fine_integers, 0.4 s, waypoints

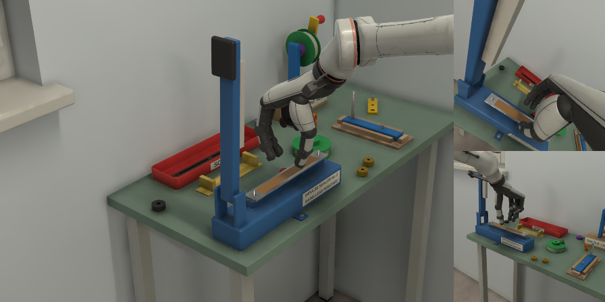R 511 -229 120, 0 0 -100, 96 -28 0, 42, tips 22 35 177, 34 98 178, 9 98 178, -14 57 93, -30 56 83. Camera 23 1018 831, 40 -79 -46, -90 -43 -4
51111,-22902,11982,25155,18770,35,4221,2151,3487,17667,3360,9833,17823,894,9842,17821,-1391,5737,9336,-3029,5635,8344

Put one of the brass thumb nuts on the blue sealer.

51129,-22926,12413,25165,18787,16,4729,2052,2796,17767,3260,10733,18023,794,9142,17421,-1397,5749,9330,-3031,5537,8437
